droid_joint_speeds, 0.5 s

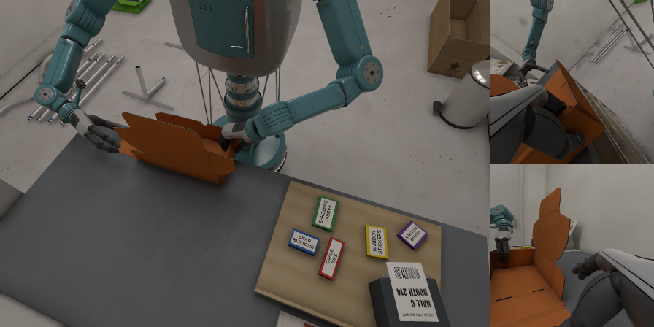R joints 45 43 -50 58 139 -65 -61, 504 -219 820, -24 71 -66, 72 59 37, 96, tips 15 -12 123, 21 106 124, 4 106 125. L joints 32 40 -40 105 76 -66 -54, 414 133 798, 7 -9 -99, -3 100 -10, 3, tips 16 -39 123, 21 -57 124, 5 -57 123. Torso joints 287. Base. Camera 855 351 1499, -49 -20 -85, -34 94 -3

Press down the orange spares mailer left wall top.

[0.06, -0.17, -0.14, 0.06, -0.05, 0.18, 0.04, 0.00, 0.000, 0.000, 0.000, 0.000, 0.000, 0.000, 0.000, 0.000, 0.000, 0.00, 0.00, 0.00, 0.00, 0.00, 0.00, 0.00, 1.00, 0.000, 0.000, 0.000, 0.000, 0.000, 0.000, 0.000, 0.000, 0.000, 0.000, 0.000, 0.000, 0.000]
